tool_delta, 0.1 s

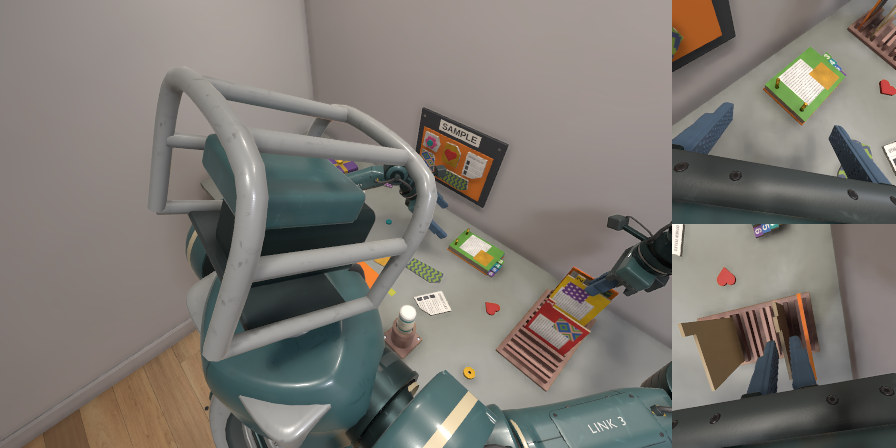R 528 631 378, -22 96 15, 76 7 65, 15. L 273 690 646, 68 71 -18, -25 0 -97, 110. Base. Camera 774, -3 73 68, 100 4 0

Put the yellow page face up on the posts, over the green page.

R496501512 L500500500 B500500500
